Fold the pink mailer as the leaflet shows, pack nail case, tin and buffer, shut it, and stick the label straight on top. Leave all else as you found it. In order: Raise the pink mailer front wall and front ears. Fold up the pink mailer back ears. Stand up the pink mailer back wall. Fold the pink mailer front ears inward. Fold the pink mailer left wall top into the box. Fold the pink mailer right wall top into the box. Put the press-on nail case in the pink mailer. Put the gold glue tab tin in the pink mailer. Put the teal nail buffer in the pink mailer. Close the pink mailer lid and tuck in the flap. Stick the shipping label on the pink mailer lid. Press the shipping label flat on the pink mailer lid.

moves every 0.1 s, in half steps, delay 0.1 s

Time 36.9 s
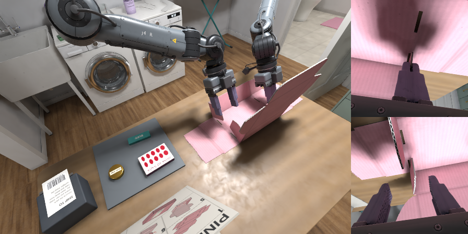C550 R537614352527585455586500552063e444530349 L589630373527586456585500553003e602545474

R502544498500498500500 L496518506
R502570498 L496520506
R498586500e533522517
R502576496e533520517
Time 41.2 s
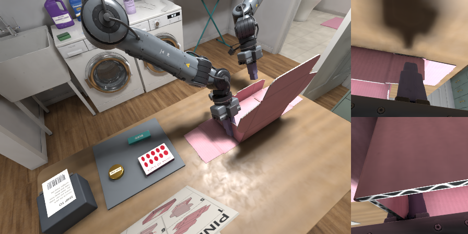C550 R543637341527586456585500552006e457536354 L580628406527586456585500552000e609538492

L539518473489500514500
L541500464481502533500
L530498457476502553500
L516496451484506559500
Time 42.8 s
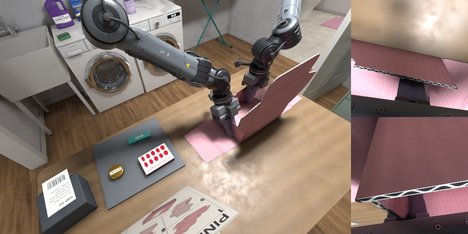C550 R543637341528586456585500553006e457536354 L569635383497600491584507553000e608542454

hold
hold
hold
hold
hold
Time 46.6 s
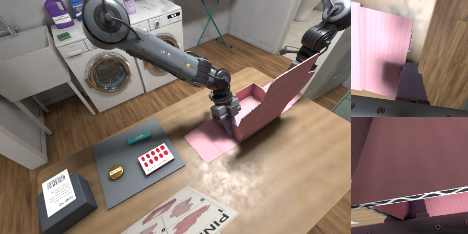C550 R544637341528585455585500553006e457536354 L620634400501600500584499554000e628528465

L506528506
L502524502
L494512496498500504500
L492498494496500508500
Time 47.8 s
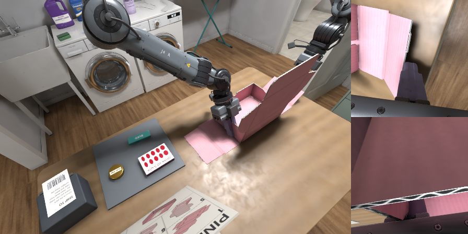C550 R544637341528585455585500552006e457536354 L617630397466591478577541550000e630525473

L463486477489500516500
L467488481492500512540
L469478481494500510540e502498498
L467468481496500506540
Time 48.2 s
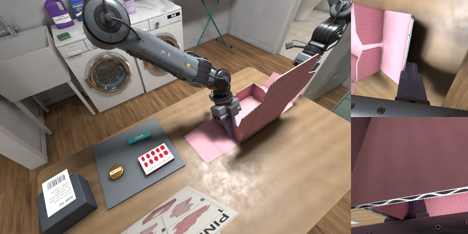C550 R544637341528585455585500552006e457536354 L609627392456585471572552546000e629526473

L461470476498500504540
L463480479500500502540
L461488476500500502540
L459494474500500500536
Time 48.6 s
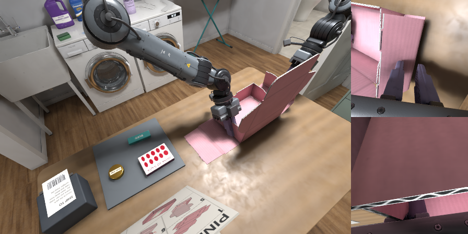C550 R544637341528585455585500552006e457536354 L602621387455584470570554546029e629526473

L455500474502500496500
L451502470504500492500
L451506472508500488500
L455510474513500482500
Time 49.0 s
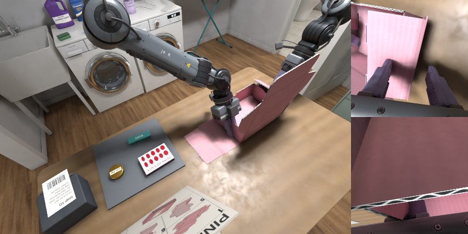C550 R544637341528585455585500552006e457536354 L593621381457586471572552547058e626530469

L461516478515502479500
L469520483517502475500
L478524489519500473500
L484524493517500473500
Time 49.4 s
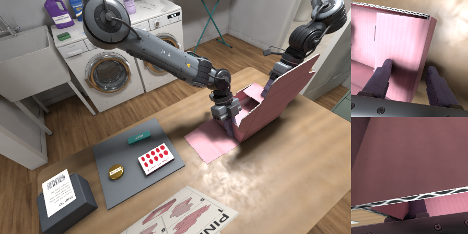C550 R544637341528585455585500552006e457536354 L584623376471594481579535551058e621534458

L492522498517500475500
L500520500513500474482
L508520500497498466500e492504490
L512520502482498457500e509498516
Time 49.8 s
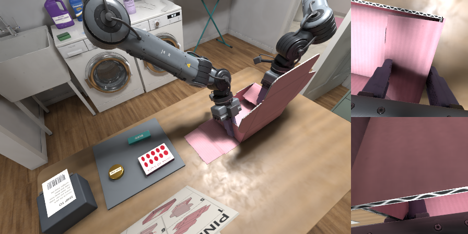C550 R544637341528585455585500552006e457536354 L582629374493599492584510554058e615536448

L512522506471498461500e527484521
L508524508465498471500e538474511
L500524508465500479500e528482505
L502522508469502481500e512490494
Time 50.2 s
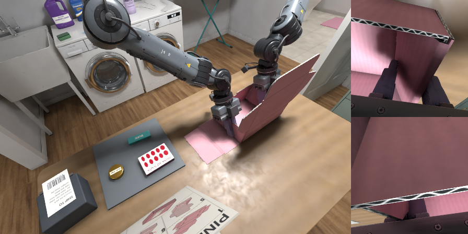C550 R544637341528585455585500552006e457536354 L584633375520593470584500555040e620533450

L510512510479502485500
L518502513490500494460
L516500511
R496516504
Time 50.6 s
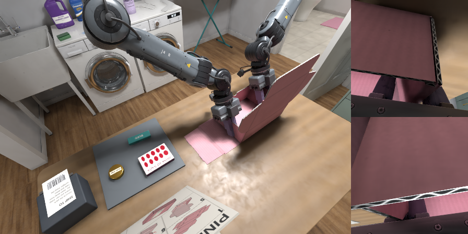C550 R544637341528585455585500552006e457536354 L586635377527587458584500555040e622531449

hold
hold
hold
hold
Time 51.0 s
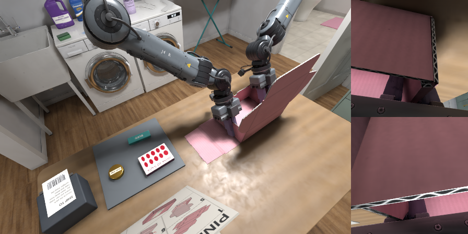C550 R544637341528585455585500552006e457536354 L586634376526587457584502554022e623531450

L498502500
L498500500
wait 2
L496504498500500500508
L496510498
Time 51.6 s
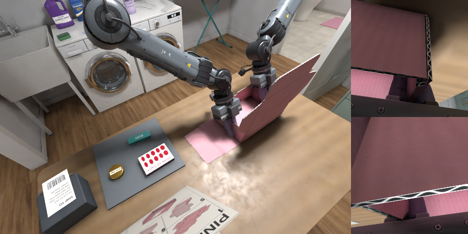C550 R544637341528585455585500552006e457536354 L587635377527587458584500555013e623531450

L496518498
L496526498
L496534500
L496536500500500502510
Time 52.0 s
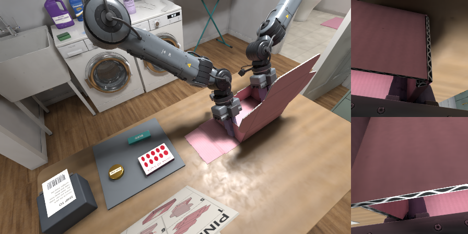C550 R544637341528585455585500552006e457536354 L587635377528587458584499555014e622531450

L496530500498500500505
hold
hold
hold
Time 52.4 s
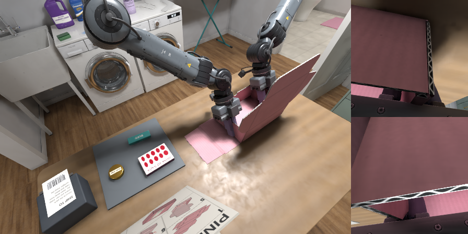C550 R544637341528585455585500552006e457536354 L587637377525588460584501554024e621532450

L500526498
L500528498
hold
hold
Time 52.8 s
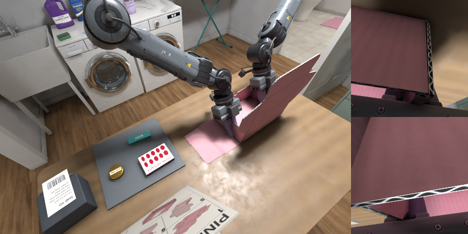C550 R544637341528585455585500552006e457536354 L587637377525588460584501554019e621532451

hold
R494504502500498500523 L502518498
R492496502 L502508498494498494481
R492494502 L502508498
hold
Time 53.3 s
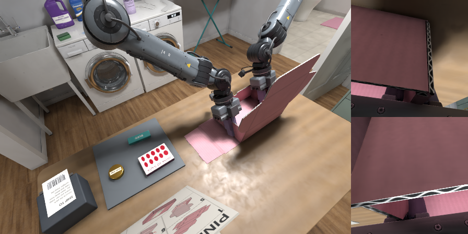C550 R544637341528585455585500552006e457536354 L587637377525588460584500554019e622532451

L500510498
hold
R498500498 L500512500496500498500
R496494502
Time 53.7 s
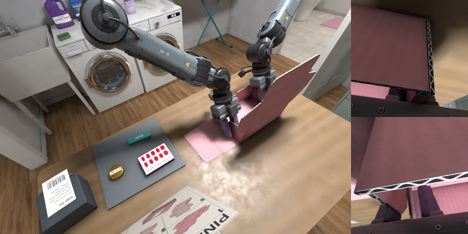C550 R543636341528585455585500553029e456536354 L587637377526588459584500554013e621532450

R487466518
R475436533e459480480
R467422537504500502500e449474480
R461424529508500504470
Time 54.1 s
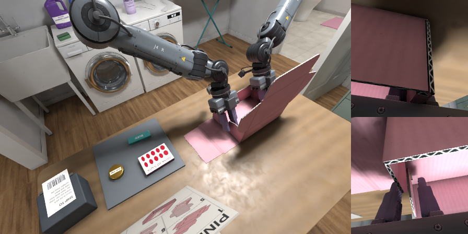C550 R541629345528585455585500553029e451533351 L587637377526588459584500554013e621532451

R448444500516500511500
R433468471521500515500
R426494451523500517500e449502526
R424516443525500517500e478498507
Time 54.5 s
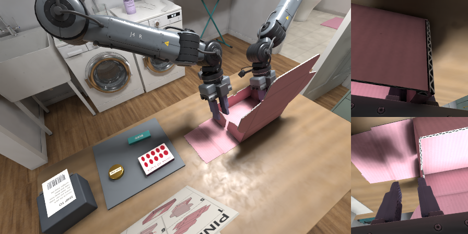C550 R530616345522591465585500553029e435531354 L587637377526588460584500554013e621532451

R426530439527500517500e496496494
R428536441527498519500e511494486
R434540445527498519500e523494481
R438548450525500517500e533496479
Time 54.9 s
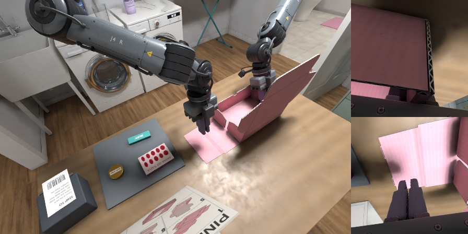C550 R513621332510598484584500554000e433530353 L587637377526588460584500554013e621532451

R453566462520500513500 L500510500
R475578479512500508500
R488562492
R494534498
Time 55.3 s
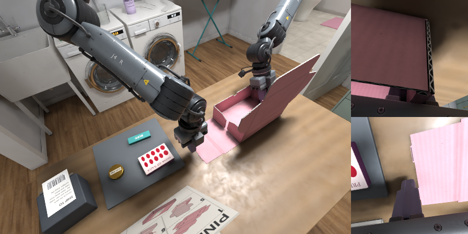C550 R503635324500600500584500554000e442531351 L587637377526588460584500554013e621532451

R496516500500500500500
R500510502
hold
hold
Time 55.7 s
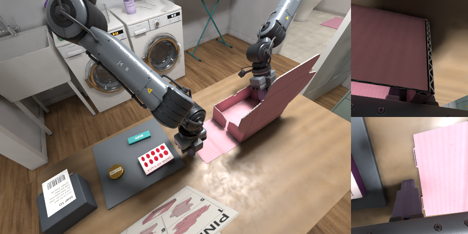C550 R503640324500600500584500554000e444532352 L587637377526588460584500554013e621532451

R504504504
R510500508
R514500513
R510500510
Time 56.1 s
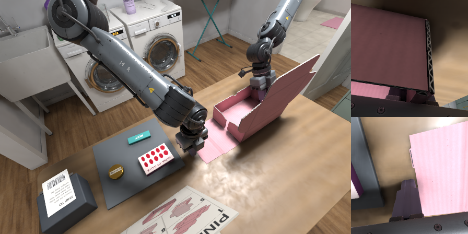C550 R504640325500600500584500554000e444532352 L587637377526588460584500554013e621532451

R504494504500502500500
R506484504
R508470506
R508466506
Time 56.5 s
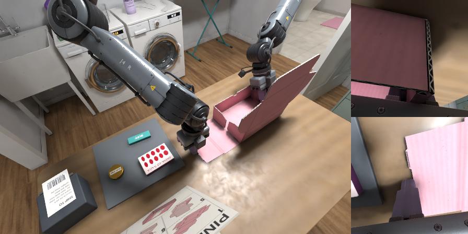C550 R505638325499600500585501553000e444532352 L587637377526588460584500554013e621532451

R498490502
R490518496
R490530496
R498526500
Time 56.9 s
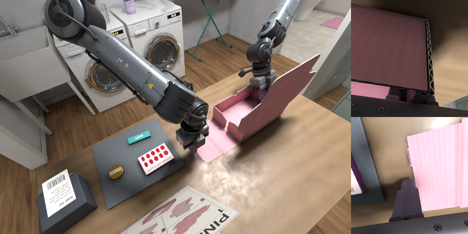C550 R504637325500600500585500553000e443532352 L587637377526588460584500554013e621532451

R506512506502500496500
R510498506504500492500
R508486506511500484500
R510478508515500477500
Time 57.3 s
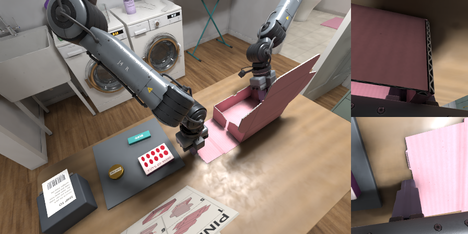C550 R505639325504600503585495553000e444533352 L587637377526588460584500555013e621532451

R514474509517498471500
R518472513519498469500
R523472517521500467500
R529474521521500469500
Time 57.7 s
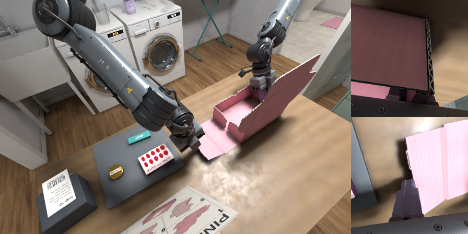C550 R507633326525596516581471551000e437530352 L587637377526588460584500555013e622532451

R535478523517500475500
R539482528513500478500
R535486525511500484500e502502502
R531488523508500488540e506502500
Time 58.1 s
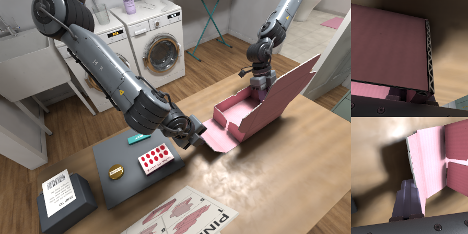C550 R513628331541588526574452547000e435530353 L587637377526588460584500555013e621532451

R531478519504500490540
R529470521504500494540
R537472525502500496540
R537478525500500498540
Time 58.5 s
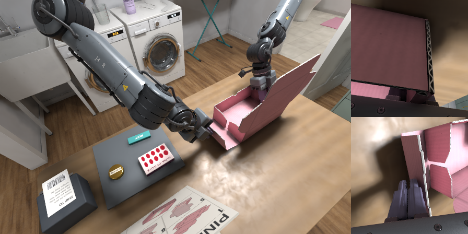C550 R520623335545584529571446545013e436531353 L587637377526588460584500555013e621532451

R537488525500500500538
R539496528
R543500530498500502500
R547504532496500508500
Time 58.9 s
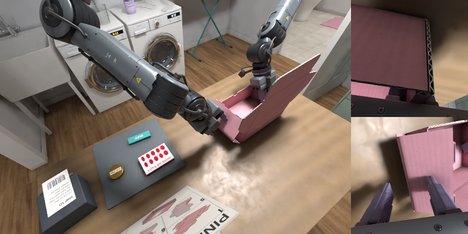C550 R529620340546584529571446545058e438532354 L587637377526588460584500555013e621532451

R549508532491500514500
R545510530489500518500
R537514525487500522500
R531520521483500525500
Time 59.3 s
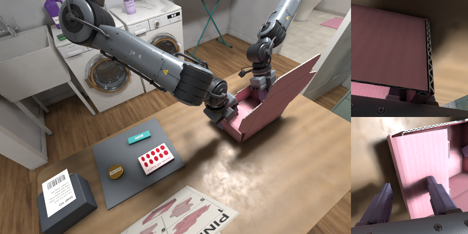C550 R539622347536590524576457548058e446536355 L587637377526588460584500555013e621532451

R521524515481500527500
R512524510483500527500
R506520506485500525500
R500518502481500523482
